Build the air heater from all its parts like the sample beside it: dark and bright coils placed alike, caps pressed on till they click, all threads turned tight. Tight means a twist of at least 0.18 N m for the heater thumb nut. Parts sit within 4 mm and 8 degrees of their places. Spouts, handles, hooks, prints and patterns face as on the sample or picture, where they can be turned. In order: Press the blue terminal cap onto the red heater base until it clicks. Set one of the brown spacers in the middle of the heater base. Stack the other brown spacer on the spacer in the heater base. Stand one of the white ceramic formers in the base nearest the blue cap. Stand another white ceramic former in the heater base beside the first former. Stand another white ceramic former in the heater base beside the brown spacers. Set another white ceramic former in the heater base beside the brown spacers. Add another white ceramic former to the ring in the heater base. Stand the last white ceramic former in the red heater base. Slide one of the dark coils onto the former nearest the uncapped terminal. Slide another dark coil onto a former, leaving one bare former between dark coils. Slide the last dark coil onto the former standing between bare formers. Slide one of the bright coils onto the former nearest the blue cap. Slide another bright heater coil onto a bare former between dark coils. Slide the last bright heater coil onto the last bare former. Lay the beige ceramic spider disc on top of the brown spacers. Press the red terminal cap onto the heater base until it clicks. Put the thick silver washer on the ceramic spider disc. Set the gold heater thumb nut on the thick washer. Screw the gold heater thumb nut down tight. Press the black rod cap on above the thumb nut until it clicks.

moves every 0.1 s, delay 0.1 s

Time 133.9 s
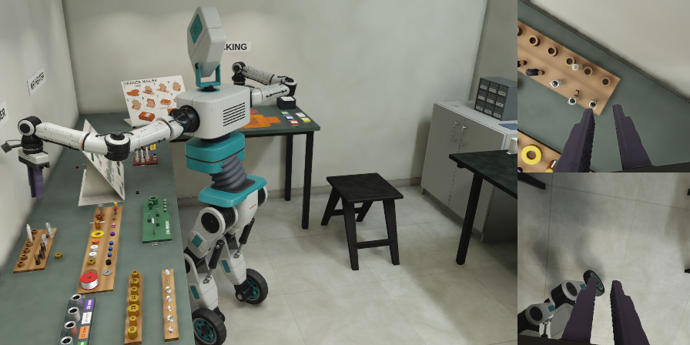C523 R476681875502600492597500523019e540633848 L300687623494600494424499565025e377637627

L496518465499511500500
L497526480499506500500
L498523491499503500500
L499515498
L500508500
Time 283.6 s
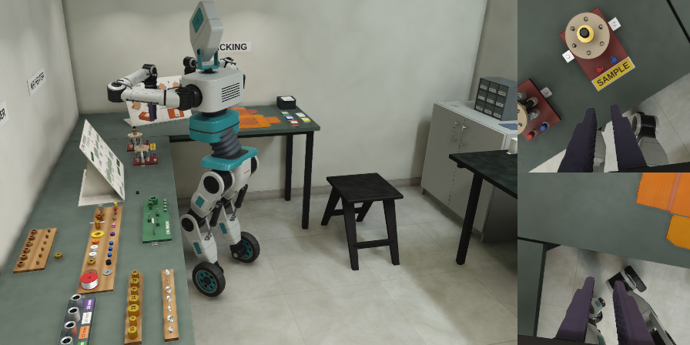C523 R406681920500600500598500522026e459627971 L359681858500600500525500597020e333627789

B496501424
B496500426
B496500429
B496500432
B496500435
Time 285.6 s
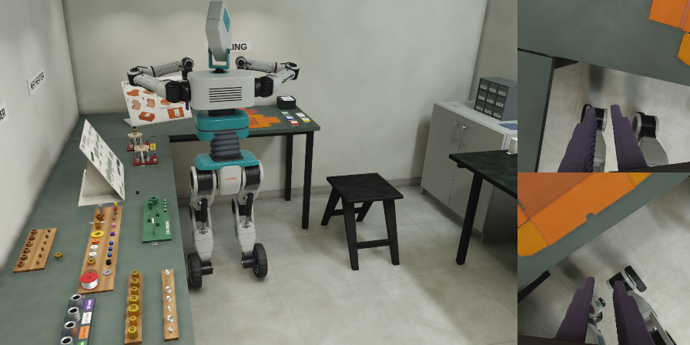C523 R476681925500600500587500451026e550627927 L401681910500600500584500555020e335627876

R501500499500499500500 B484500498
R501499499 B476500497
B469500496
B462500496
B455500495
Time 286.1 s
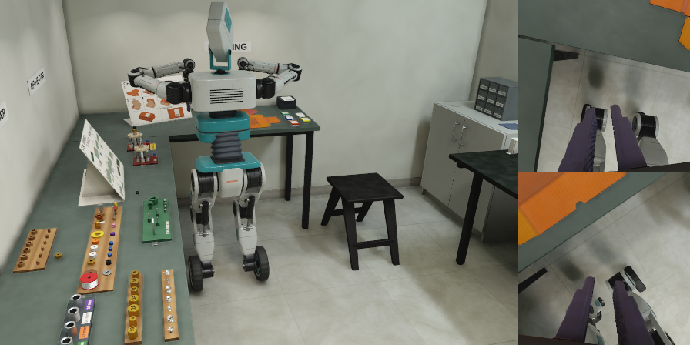C523 R480681915500600500587500451026e554627917 L404681901500600500584500554020e338627868

B449500494
B445500493
R500500499 B441500493
B437501493
B434501493
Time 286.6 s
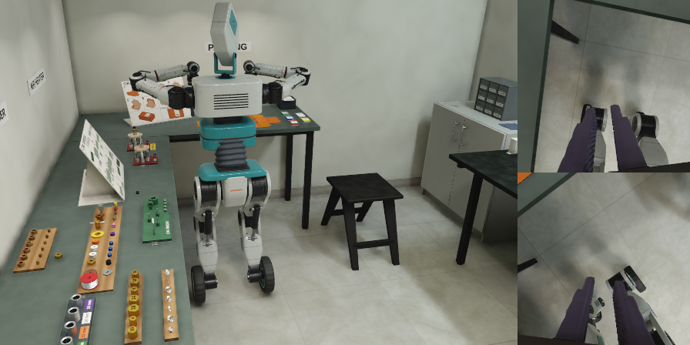C523 R489681887500600500586500449026e563627887 L414681875500600500585500552020e347627843

B432501492
B431500492
L500500500 B430500492
B431500492
B433501492
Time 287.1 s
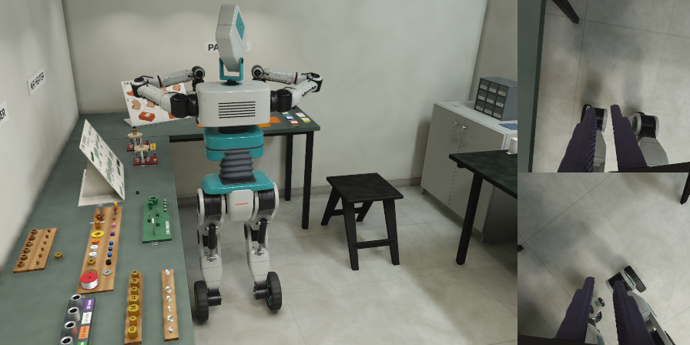C523 R501681849500600500585500447026e575627847 L425681839500600500587500550020e357627809

B436501492
B440501493
B444500493
B448500494
B454500495
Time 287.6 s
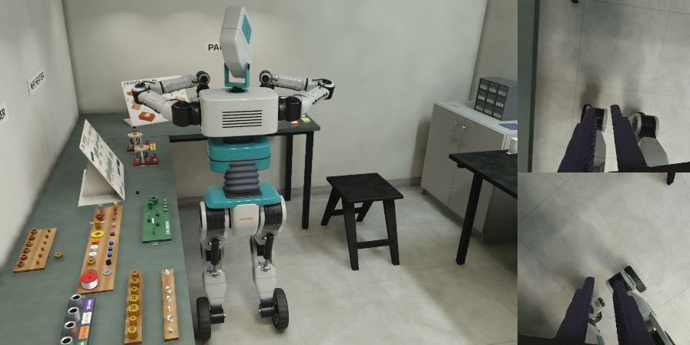C523 R511681814500600500583500444026e585627809 L434681806500600500588500547020e366627778

B460500495
B467500496
B474500497
B482500498
B489500499
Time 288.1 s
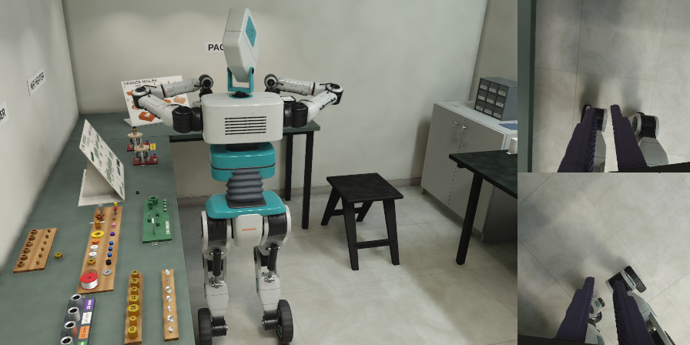C523 R516681792500600500582500443026e590627787 L440681786500600500589500545020e370627760

B497500501
B502500507
B506500516
B509500526
R499500500 L499500500 B512501536
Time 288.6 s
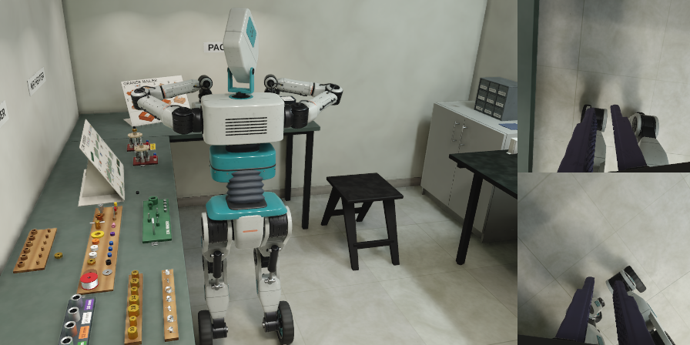C523 R515681792500600500583500444026e588627787 L438681784500600500588500547020e370627756

B515501546
B517501554
B520501561
R499500500 L500500499 B522501566
B524502571
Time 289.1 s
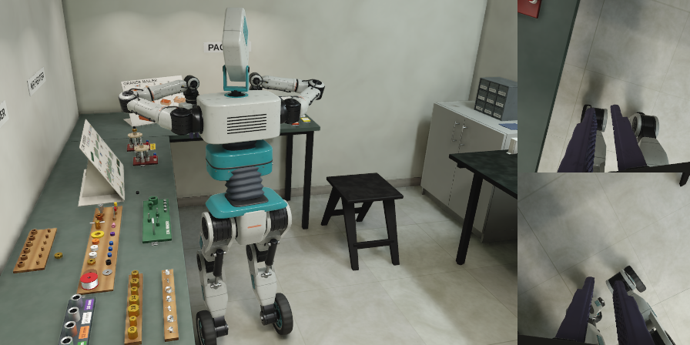C523 R495681804500600500592500461026e568627813 L421681782500600500578500563020e359627741

L499500500 B525502575
B525502577
B525502577
B525502577
B525501575
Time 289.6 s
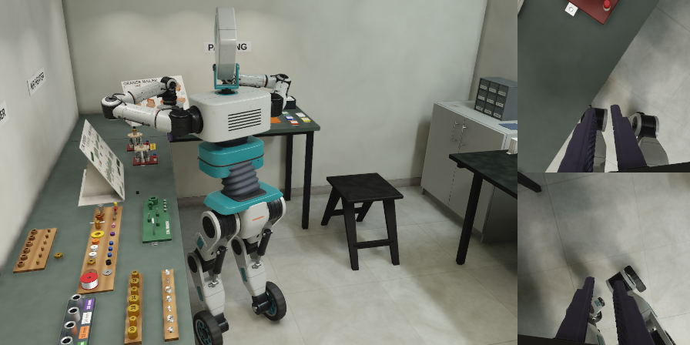C523 R460681815500600500599500489026e527627845 L396681772500600500556500583020e348627716

B524501572
B522502567
B520502561
B518501554
B516500546
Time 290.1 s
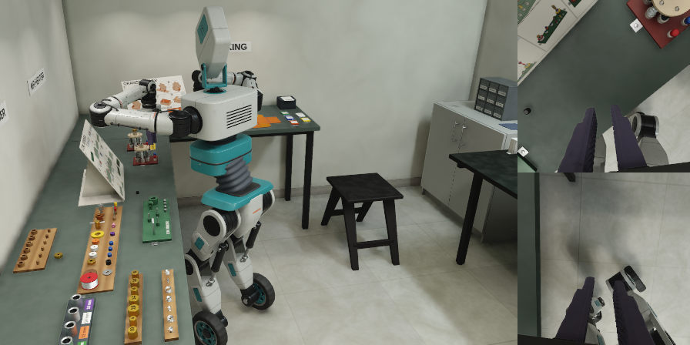C523 R426681816500600500599500516026e483627863 L376681758500600500532500595020e345627690

R501500501 B513500538
B509500528
L501500500 B505500518
L501500501 B502500508
R501500501
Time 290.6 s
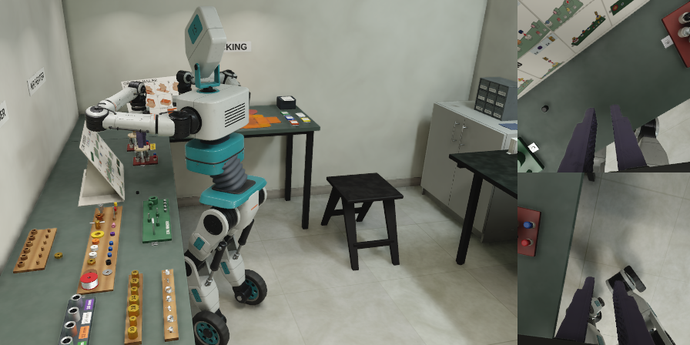C523 R410681813500600500596500529026e460627867 L368681749500600500519500598020e346627678

hold
hold
hold
L499502494500498500520
L497505486500496500500
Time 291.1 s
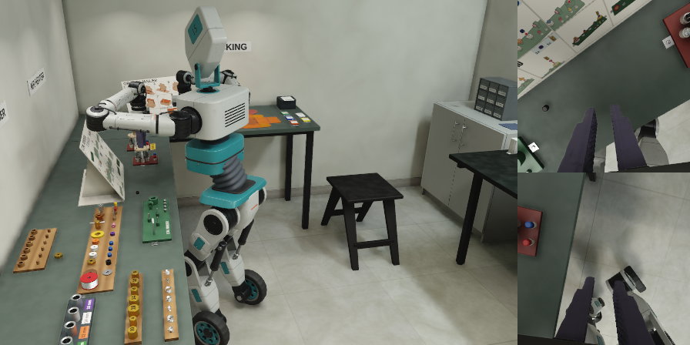C523 R410681813500600500596500529026e460627868 L368681749500600500519500598020e346627678

L494509473500492500500
L491512462500488500500
L490514454500486500500
L489515451500485500500
L489516450499484500500
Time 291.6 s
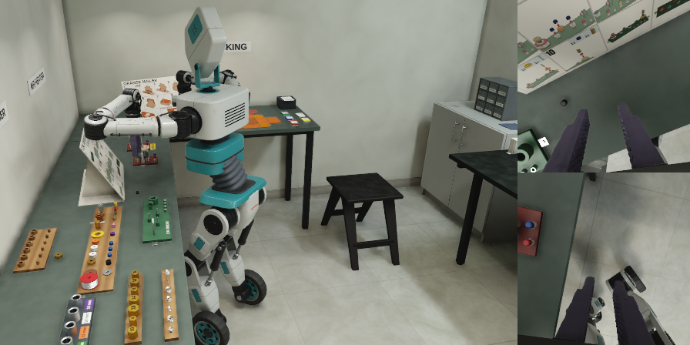C523 R410681813500600500596500529026e460627868 L364686732500600501502499600040e350631659

L489516450499484500500
L490514449499484500500
L492511448499484500500
L496505448500484500500
L501500447500483499500
